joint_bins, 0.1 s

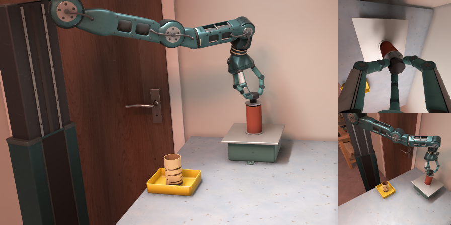R joints -47 66 29 21 -100 65, 494 448 1108, 33 -2 -94, 90 -28 33, 37, tips 0 -22 150, 27 15 154, -25 14 152. Torso joints 835. Base. Camera 1187 -1132 1570, -53 80 -28, 84 53 -8

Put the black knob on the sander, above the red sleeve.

128 128 129 130 141 161 39 128 127 128 128 128 128 128 128 128 128 128 128 128
